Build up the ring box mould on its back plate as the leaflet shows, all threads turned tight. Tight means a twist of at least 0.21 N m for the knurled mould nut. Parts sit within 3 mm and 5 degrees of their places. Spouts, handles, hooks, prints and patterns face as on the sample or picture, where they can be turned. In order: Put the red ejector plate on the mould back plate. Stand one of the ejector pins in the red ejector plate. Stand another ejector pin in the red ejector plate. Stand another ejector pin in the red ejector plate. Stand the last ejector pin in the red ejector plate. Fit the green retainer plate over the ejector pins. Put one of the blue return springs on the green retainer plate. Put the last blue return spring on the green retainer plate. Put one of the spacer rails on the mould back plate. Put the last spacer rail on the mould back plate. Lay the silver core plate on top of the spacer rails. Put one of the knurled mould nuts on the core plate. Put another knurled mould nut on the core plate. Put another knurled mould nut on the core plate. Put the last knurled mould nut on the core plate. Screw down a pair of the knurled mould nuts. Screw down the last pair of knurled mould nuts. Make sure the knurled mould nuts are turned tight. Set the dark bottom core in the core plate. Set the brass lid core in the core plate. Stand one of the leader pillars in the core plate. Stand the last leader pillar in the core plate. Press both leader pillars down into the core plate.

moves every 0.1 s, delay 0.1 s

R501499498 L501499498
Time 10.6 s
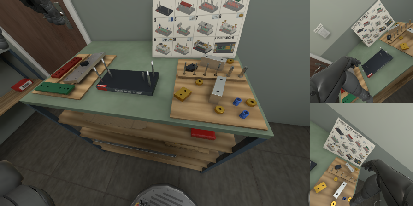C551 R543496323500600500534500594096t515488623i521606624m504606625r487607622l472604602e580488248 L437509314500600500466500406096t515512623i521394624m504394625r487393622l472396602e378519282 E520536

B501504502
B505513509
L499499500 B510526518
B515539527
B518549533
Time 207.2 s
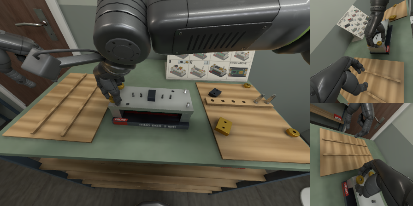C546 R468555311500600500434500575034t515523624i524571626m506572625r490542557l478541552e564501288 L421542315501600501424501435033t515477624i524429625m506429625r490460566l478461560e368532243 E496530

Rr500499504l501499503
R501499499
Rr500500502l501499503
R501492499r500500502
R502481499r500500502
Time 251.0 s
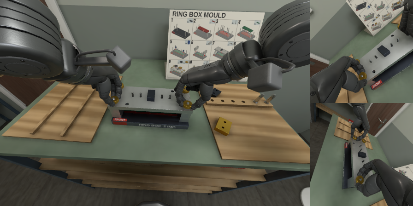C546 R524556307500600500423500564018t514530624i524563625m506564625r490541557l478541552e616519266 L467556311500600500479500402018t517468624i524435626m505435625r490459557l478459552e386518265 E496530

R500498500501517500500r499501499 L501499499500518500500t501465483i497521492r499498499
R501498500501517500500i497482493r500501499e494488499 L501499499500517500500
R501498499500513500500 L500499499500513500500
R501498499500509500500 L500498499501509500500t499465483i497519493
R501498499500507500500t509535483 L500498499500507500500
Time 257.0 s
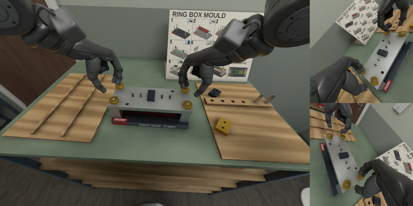C546 R526548318500600500441500580034t515522624i524572626m506571625r490541565l478540559e612515268 L465546320500600499456500410034t515478624i524429625m506428625r490460566l479461559e385519265 E496530

R504501519500481500500 L496499511500479500500
R504501520501481500500 L497499510500479501500
R503501517501483500500 L496502509500482501500
R502501513501487500500 L496508510501489500500
R501500508500491500500 L496510509500495500500
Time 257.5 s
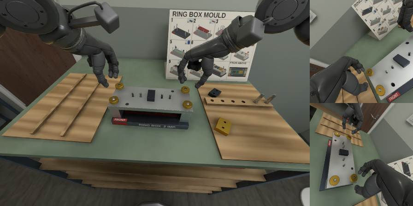C546 R528549327500600500419500558034t515522624i524572626m506571625r490540566l479539560e611521273 L463547325500600500489500401034t515478624i524429625m506428625r490460566l479461559e390517268 E496530

L497507505
hold
hold
hold
R500504499t500502500i500497500m500498500 L500503499t500499500i500502500m500502500
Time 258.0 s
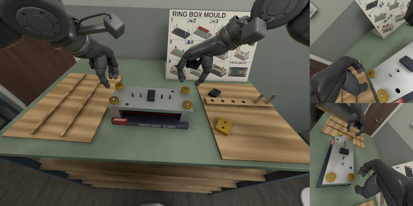C546 R528549329500600500416500554034t515522624i524572626m506571625r490540566l479539560e611521273 L462549327500600500491500400034t515478624i524429625m506428625r490460566l479461559e390517269 E496530

R500509499t500504500i500495500m500495500 L500508499501499500500t500496500i500504500m500505500
R500512499t500504500 L499512499i500504500
R499510499m500499500 L499510499t500496500i500503500
Rt500507499i499496499m500497499r500500498l500500498 L499506499t500499500i500501500
Rt499500500i500499500m500499500r500499500l500501500 L500502499t501495499i500503499m500503499r500500499l500500499
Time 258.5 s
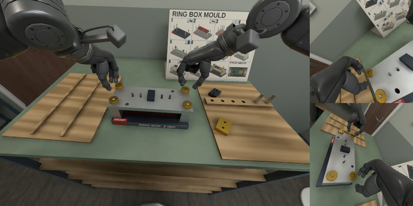C546 R528554329500600500416500554025t515527624i524567626m506567625r490540566l479539560e611523273 L462554328500600500492500400026t515474624i524433625m506433625r490460566l479461559e389520269 E496530

R500499499t500503499i500497499m500497499r500500499l500500499 Lt500501500i501500500m501500500r500499500l500500501
Rt500498500i500502500m500501500r500500501l500500501 Lt500497500i500502500m500502500r500500499l500500499
Lt500501501i500499501m500499501r500500501l500500501
R498499500t500498501 L499499497t500498500i499501500m500501500r500501500l501500500
R494499502m500500501e495497504 L499499493500499499500t500501500i500499500m500499500r500500501
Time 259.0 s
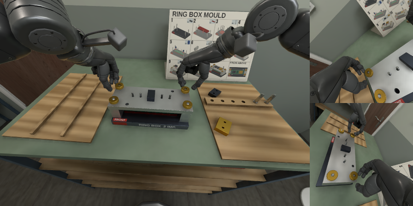C546 R528554329500600500416500554024t515528624i523566625m506567625r490540566l479539560e611523274 L462554327500600500492500400023t515472624i524434625m506434625r490460566l479461560e389520269 E496530

R489499497501499500500e494495504 L506499492
R485499485e495492501 L518498494
R483499475e498494499 L529499496e520490513
R483499471 L536499495
R489498472t507506499 L530499498i500507499
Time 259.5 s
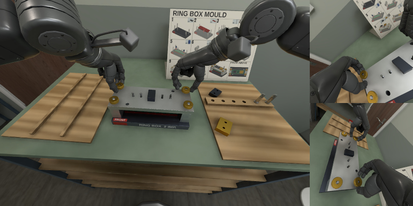C546 R522554322500600500415500553031t511521625i523567625m506566626r490540566l479539560e610520273 L470554325500600501494501400027t515473624i524432626m506428626r490460566l479461560e395516272 E496530

R500498479t506509499 L517499506m500506499
R512498494t502502500 L498499512i500501500m500504499
R516499511t500500501 L481500510i500499500m500501500
R517500523t499499500 L470500505
R519500529 L466499502
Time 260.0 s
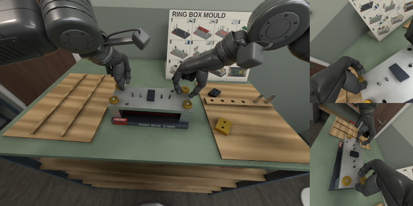C546 R526554323499600501415499553027t516528625i524570626m506571627r490540566l479539560e613523272 L468554329501600500493500400028t519477625i524434625m506434625r490460566l479461560e395518273 E496530

R513500525i500499500m499493497e497501504 L472499498t495497500
R500500519 L485499490t497495500
R488499504i500495499m500500499 L503498485t499498500
R483499487i500499500m501501501 L518498488e512491506
R483499475 L529499493t501500500
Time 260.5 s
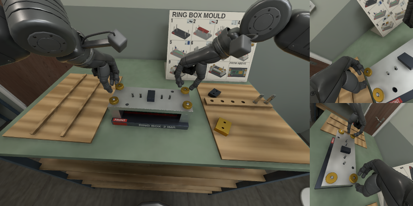C546 R525555328500600500415500553024t514527624i524566625m506566625r490540566l479539560e610522274 L464555326500600501494501400025t514472624i524430626m506434625r490460566l479461560e390519269 E496530

R483499470 L536499495i500504499
R488499472t507505500 L530499499i500508499
R500498480t506507500 L517500507i500503500
R512499495t501502500 L498500512i500501500m500504499
R517499511 L481500509i500499500m500501500
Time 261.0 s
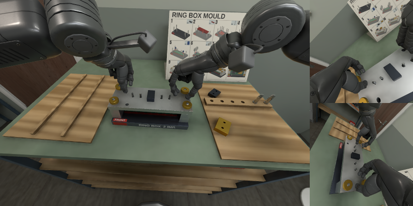C546 R523555319500600501415499553024t516528625i524566625m507568626r490540566l479539560e612522272 L473555329500600500493500400023t515472625i524435625m506434625r490460566l479461560e398517275 E496530

R517500523 L471499504
R519500529e499503502 L467499502m500499500e478506485
R512500525m498492498 L472499498t495497499
R500500518m499496499 L484499490
R489499504i499496499m500499500 L503498485
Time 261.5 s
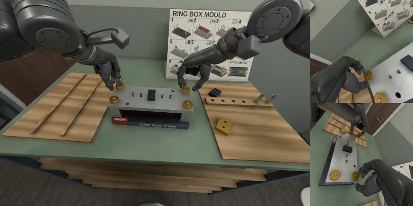C546 R528554329500600500415500553023t515528624i524567626m506565625r490540566l479539560e612522273 L462554328501600500493500400024t515472624i524434625m506433625r490460566l479461560e389519268 E496530

R483498487i500499500m500501500 L518498488
R483499475 L529498494t500501500
R483499470t501500500 L536499495
R488499472t507505500 L530499499i500508499
R500498480t506507499 L517500507i500503499m501506498e517497511
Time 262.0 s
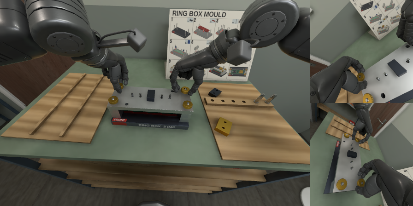C546 R520554319500600501415500553025t514526625i524566626m506566625r490540566l479539560e610520273 L473554325500600500493500400026t514473624i524434625m506430626r490460566l479461560e397516274 E496530

R512499495t502502500e508502492 L498500512i500501500m500504499e504501503
R517499511t499500500 L482500510i500499500m500501500e489504494
R517499523t499499500 L470499505500500500500
R518500528 L466500502
R512500525m499492498 L472500498t496496500
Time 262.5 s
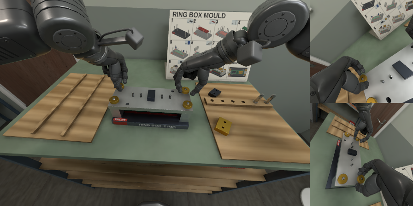C546 R527554325499600501415499553028t515527624i525572627m506569626r490540566l479539560e613523272 L466555330500600500493500400027t516476625i524434625m506434625r490460566l479461560e393518272 E496530

R501501519 L485499489
R489499504i499495499m500499500 L503499485
R483498487i500499499m500501500 L518498488
R482498475 L529499494
R483499471t501501500i500501500e498492498 L536499495t500501500e525490516
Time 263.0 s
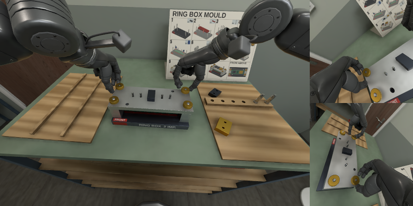C546 R524555325500600501415500553028t510522625i524565625m506566625r490540566l479539560e611522274 L467555325500600500494500400027t515472625i524427626m506433626r490460566l479461560e393518271 E496530

R489499473t506506500 L530499499i500508499
R500499480t505508499 L517499506i500503500
R512499494t501502500 L498499512i500501500m500504499
R517500511 L482500510i500499500m500501500
R517500523 L470500505
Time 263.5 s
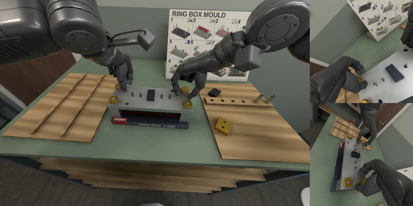C546 R524554319499600501415499553025t516528624i524566625m507571626r490540566l479539560e613522271 L472554329500600500493500400023t515473625i524435625m506434625r490460566l479461560e397517274 E496530

R518500529m499495499 L467500502
R512500525m499492498 L472500498t496497499
R500500519e491498509 L485499489t498496499
R489499504i499496499m501500500e489492508 L503498485
R483498487i500499500 L518497488
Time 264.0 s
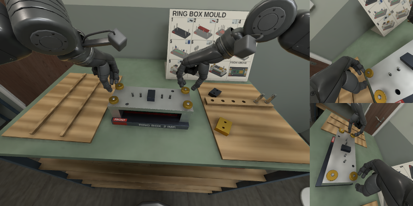C546 R526555329500600500415500553023t515528625i524566625m506565625r490540566l479539560e610522274 L462555326500600500493500400024t515473624i524434625m506434626r490460566l479461560e389520268 E496530

R483499475m500501501 L529499494e521491514
R483499471 L536499495t501500500e525490516
R489499472t507505499 L530499499i500508499e523492514
R500499479t506508499 L517500506i500503500m501506498
R512499494t502502500 L498499512i500501500m500504498
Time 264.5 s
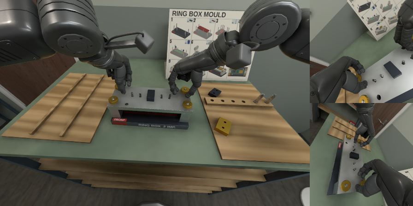C546 R521555318500600501415499553023t516527624i524566625m506566626r490540566l479539560e611520272 L475554326500600500493500400023t515473624i524435625m506433626r490460566l479461560e398516274 E496530

R516500511t499500500 L482500510i500499500m500501499
R517500523t499499500 L470500505
R519500529m499496498 L467500502m500499501
R512500525m499493497 L472500498t495497500
R500500519 L485499490t496495499
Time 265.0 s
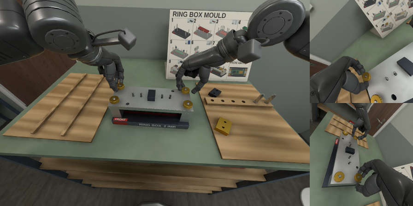C546 R529555327500600500415500553026t515527624i525570626m506566625r490540566l479539560e613524272 L463555329500600500493500400025t516474625i524434625m506434625r490460566l479461560e391520270 E496530

R488499504i499495499m500499500e489492508 L503498485t499499500
R483498487i500499500m500500501e494492503 L518497488
R483498475m500501501e499493498 L529498493
R483499470i500501500 L536499495
R489499472t507505500 L530500499i499508499e522493514
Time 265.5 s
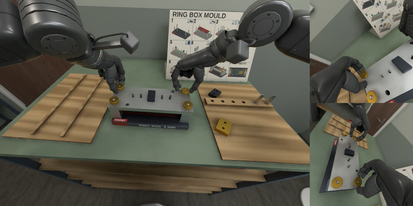C546 R522555322500600500415500553029t511521625i524566625m506566625r490540566l479539560e610520273 L471555325500600500494500400028t515473625i524432626m506428627r490460566l479461560e395517272 E496530

R500498480t506508499 L517500507i499503500m500507498
R512499495t501502500 L498499512i500501500
R517500511 L482500510i500499500
R517500523 L470500505m500499500
R519500529m500495499 L466500502m500499500
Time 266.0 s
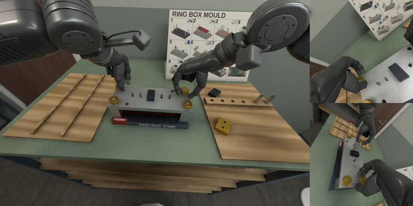C546 R526555322500600501415499553027t516528624i524567625m507573627r490540566l479539560e613522271 L469555329500600500493500400026t519476625i524434626m506434625r490460566l479461560e395518273 E496530

R512500525m500492498 L472500498t496497499
R500500518i498494499m500497499 L485499490t498496499
R488499504i499495500e489492508 L503498485
R483498487i500499500m500501500 L518497488e511492506
R483498475 L529498493e520490513
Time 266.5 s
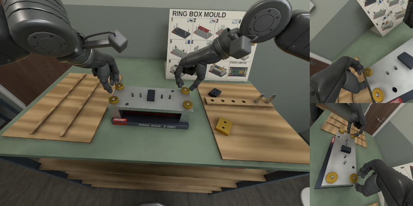C546 R525555327500600500415500553024t514527625i523566626m506566625r490540566l479539560e610521273 L464555326500600500494500400026t515473624i523430626m506433625r490460566l479461560e390519269 E496530

R483498471 L536499495e525490516
R488499472 L530500499i500508498
R500499480t505507499 L517500507i500503499m501507498
R508499489t501502500 L504499512
R507499495 Li500499501m500501500
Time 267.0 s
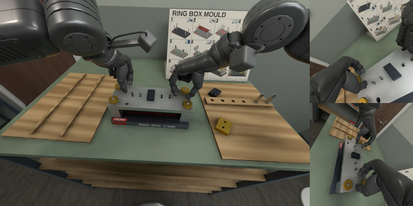C546 R522555317500600501415499553023t516528624i524566625m507566625r490540566l479539560e612520271 L475555328500600500493500400023t515472624i523435625m507434625r490460566l479461560e399516275 E496530

hold
hold
R499499499
R500499501 L498499499
R506499510 L487499500
R513499520 L475499501
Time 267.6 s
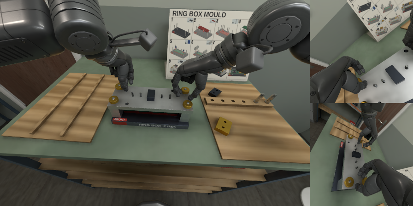C546 R523555317500600501415500553023t516528625i524566625m507566625r490540566l479539560e613521271 L474555328500600500493500400023t515472624i524434626m506434625r490460566l479461560e398517275 E496530

R517500527 L467499502
R517500527m498494499 L468499501
R507500522m499493498 L478499495e483502486
R494500513i498493499m500498500 L494499486
R485499495i500498500 L511498486
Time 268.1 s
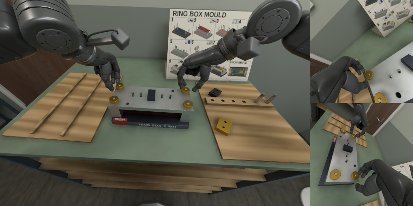C546 R528555329500600500415500553023t516528625i524567625m506565625r490540566l479539560e611523273 L462555328500600500493500400024t515473624i523434626m506434625r490460566l479461560e389519268 E496530

R483499480m500501501 L524499491
R483498472i500501500m500501500 L533499495i501502499
R484499471e500491496 L535499496i501507498
R494498476t507507499e503495494 L524499502
R507498485 L508499510i500501500m500507498
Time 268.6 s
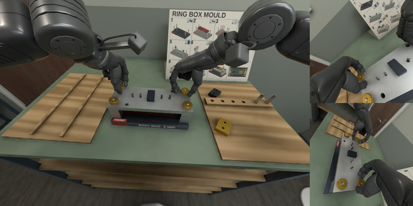C546 R520555319500600501415500553024t515527625i523566625m506566625r490540566l479539560e611520272 L474555325500600500493500400024t515472624i524434625m506432626r490460566l479461560e398516274 E496530

R515499503t500501500 L489500512m500502499
R516500518 L476500507
R517500527t499499500 L468499503m500499500e477506485
R517500528m499494498 L467499501e478505484
R507500522m499494498 L477499494e482504486
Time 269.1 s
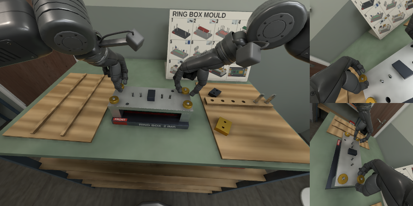C546 R527555325499600501415499553027t515528625i525571626m507569626r490540566l479539560e613523272 L466555329500600500493500400027t517476625i524434625m506434625r490460566l479461560e391519271 E496530

R494500513i499494499m500498500 L493500486e491501492
R485499495m500500501 L511499486
R483498481 L524498492i500499500
R483499472m500501500 L534499494i500501500
R485499470e499492497 L535499496i500506499
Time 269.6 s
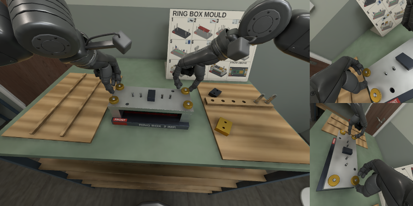C546 R524555325500600501415500553028t509523624i523566625m506566626r490540566l479539560e611521273 L467555325500600500494500400027t515473624i524428626m506433625r490460566l479461560e394517271 E496530

R493498475t507507500i500501500 L524499502i499506499
R506498486 L508499510i500501500m500507499
R514500504t501501500 L489500510m500502500
R514500518499500500500t499500500 L478500504
R508500518 L480499497
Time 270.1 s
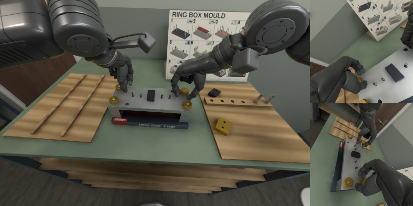C546 R524556320500600501415499553025t516528625i523567625m507570626r490540566l479539560e612522272 L472556329500600500493500400023t515472624i524434626m506434625r490460566l479461560e395518274 E496530

R502499510m499494498 L490499495m500499500
R499499502i500499500 L498498495
Rm500496499 L500498497
hold
Lm500501500
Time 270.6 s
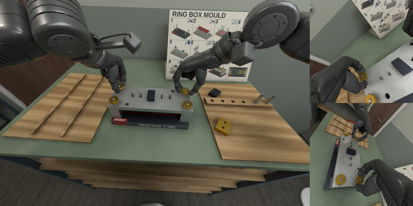C546 R525556323500600500415500553024t515528625i524567625m506566625r490540566l479539560e612522272 L468556327500600500493500400024t515473624i524433625m506433626r490460566l479461560e393518272 E496530

Li500501499
Rt500506500i500495500m500499500 Lt500495500i500502499m500505500
R500499499 L501499499m500501500
R500499500t500501500i500499500 L501500499t500499500i499500500
Rt502514495i499493497m499492497r500500498l500500499 Lt502487496i499507499m500507497r500500498l500500499
Rt503528489i498486495m499486494r500500497l501500497 Lt504473490i498513496m500514494r500500497l500500497
Rt504537483i497481493m499482492 Lt505464483i498519493m499519491
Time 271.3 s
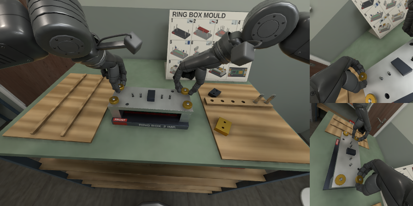C546 R525556324500600500415500553019t515530624i524564625m506564625r490540564l479539558e612522273 L468556327500600500493500400019t514470624i524435625m506435625r490460564l479461558e394519272 E496530

Rr500500497l501501497 Lt505465484i497517494r500500497l501500497
Rt504536483r500500497l501500497 Lt505465484i497517494m499519492r500500497
Rl500500498 Ll501500498
Ri497481493r500500497l500500498 Lr500500497l500500498
hold
Rr500501497l500501498 Lr500499497l500500498
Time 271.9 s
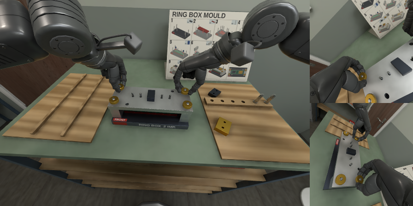C546 R525556324500600500415500553018t515531624i524564625m506564625r490540559l479540554e612522273 L468556327500600500493500400018t514469624i524436625m505435625r490460560l479461554e394519272 E496530

hold
R499499500500501500500 L500499499500502500500
R499499500500507500500r499501498l500501498 L500499499500507500500r499499498l500499499e495500496
R499499500501513500500 L500499499500513500500
R500499500501517500500e500490495 L500499499500516500500
R500499500500518500500t504536483r500502499 L500499499500517500500r500499499l500499499
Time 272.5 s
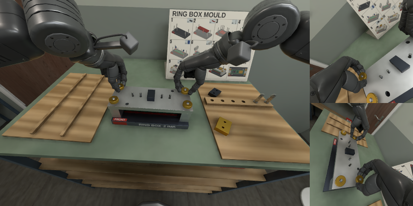C546 R525556324500600500423500564018t515531624i524564625m506564625r490541556l478541551e612520271 L468556327500600500479500402018t515469624i524436625m505436625r490459557l478460552e391519271 E496530

R500499500500518500500 L501499499500518500500
R500499500500518500500 L501499499500518499500
R500499500500518500500 L501499499500518499500
R500499500500518500500 L501499499500518500500
R501499500501518500500 L501499499500518500500
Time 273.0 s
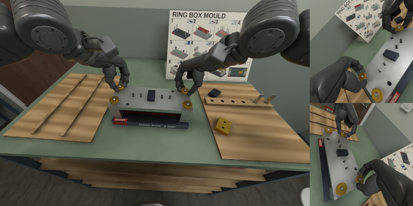C546 R525556324500600500443500582018t512531624i524563625m506564625r490543556l478541551e611516271 L468556327500600500453500412018t516469624i524436625m505436625r490458556l478459551e388525270 E496530

R501499500501519500500 L501499499500517500500
R501499500500519499500e490485501 L501499499500517500500t502465484r500499499
R501499500500518499500 L501499499500517500500
R502499500500514500500t510536483m500482492 L501499499500513500500
R502499500500510500500 L501499499500509500500
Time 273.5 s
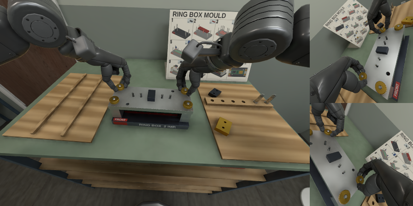C546 R525556323500600500470500595017t509531624i524562625m506565625r490543556l478541551e607510271 L468556327500600500429500429018t516469624i524436625m505436625r490457556l478459551e387529271 E496530

R502499500500507500500 L501499499500507500500
R502499500500507500500t512536483 L501499499500506500500
R502499500500507500500 L501499499500505500500
R502499500500507500500 L501499499500506500500e500500500
R502499500500506499500t513536483 L501499499500506500500
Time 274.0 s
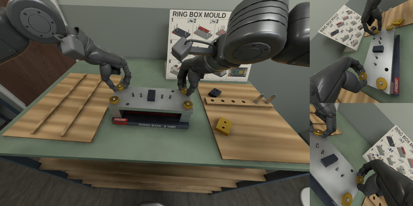C546 R525556323500600500481500598018t510531624i525562625m508565625r490543556l478541551e605509272 L468556327500600500422500438018t515469624i524436625m505436625r490457556l478459551e387530271 E496530

R502499499500506500500 L501499499500506500500
R502499499500507500500 L501499499500506500500
R501499499500499500500t513537482 L501499499500498500500
Lt501465484l500499500
R501499499500497500500
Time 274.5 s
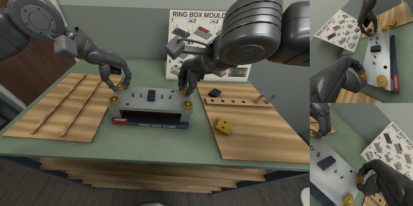C546 R525556323500600500485500599018t512531624i525562625m508565625r490543556l478541551e604508272 L468556327500600500419500441018t515469624i524436625m505436625r490457556l478459551e387530271 E496530

Rt513537482m498481491
hold
R501499499500503500500 L501499499500503500500
R502499500500509500500 L501499500500508500500
R502499500500514500500 L502499500500513500500
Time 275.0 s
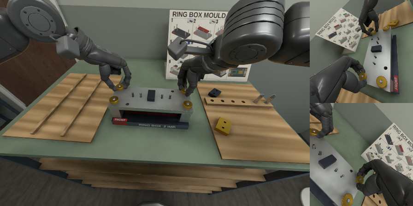C546 R525556323500600500490500600018t513531624i525563625m508565625r490543556l478541551e604508272 L468556327500600500416500446018t514469624i524436625m505436625r490457555l478458551e387530271 E496530

R502499500500516500500t514537482i496482493 L501499499500515500500
R502499499500516500500 L501499499500515500500
R502499499500516500500e486489503 L501499499500515500500
R502499499500515500500 L501499499500515500500
L502499499500515500500
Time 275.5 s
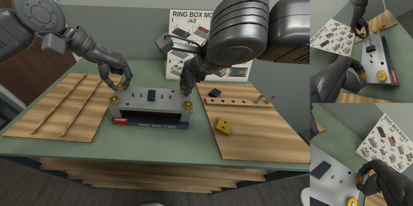C546 R525556323500600500513500599018t513531624i525563625m508565625r490543556l478541551e598503274 L468556327500600500406500467018t514469624i524436625m505436625r490457555l478458551e390533274 E496530

R502499499500504500500t515537481m497481491 L502499499500513500500
L502499499500508500500
Le502497501
hold
hold
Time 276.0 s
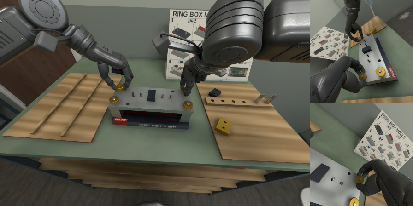C546 R525556323500600500515500599018t513531624i525563625m505565625r490543556l478541551e598503274 L468556327500600500402500479018t514469624i524436625m505436625r490457555l478458551e391534275 E496530

Rt516537481i496481492 L502499499501505501500
L502499499501511501500
L502499499500514500500
Ri495479492m501483493 L501499499499514500500
L502499499500514500500
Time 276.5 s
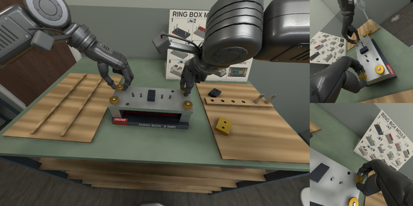C546 R525556323500600500515500599017t514531624i526564625m505563624r490543556l478541551e598503274 L468556327500600500400500495018t514469624i524436625m505436625r490457555l478458551e394535278 E496530

L502499499500514500500
L502499499500509500500
hold
Ri494478490
hold
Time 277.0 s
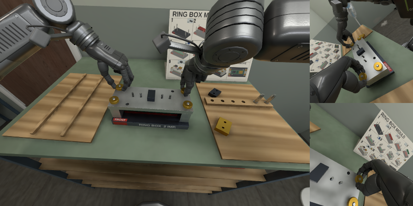C546 R525556323500600500516500599018t516531624i526564625m506563625r490543556l478541551e598503274 L468556327500600500400500507018t514469624i524436625m505436625r490457555l478458551e396536280 E496530

hold
L500499499
Rt512537481i497477491m499487493
hold
hold
